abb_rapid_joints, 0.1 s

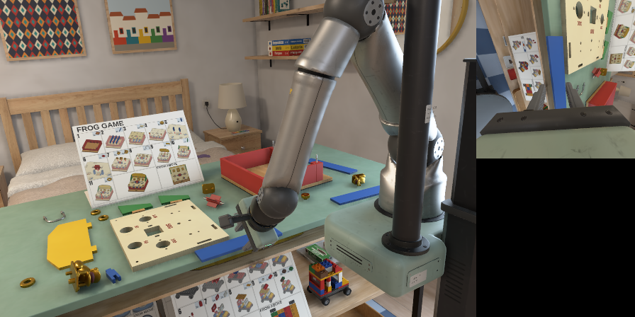R joints -102 35 -14 130 -70 40 64, 203 380 55, 70 0 -71, 71 0 70, 40. Torso joints 504. Base. Camera -510 736 502, 86 -43 -29, -46 -88 -7
MoveAbsJ [-101.9,34.8,-14.4,129.9,-69.6,39.6,64.4], vmax, fine, tool0;
g_MoveTo 40.0;
Set_torso [503.7];
Set_base [0.0,0.0,0.0];

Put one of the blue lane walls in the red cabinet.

MoveAbsJ [-101.9,35.4,-13.7,129.8,-70.6,41.0,66.0], vmax, fine, tool0;
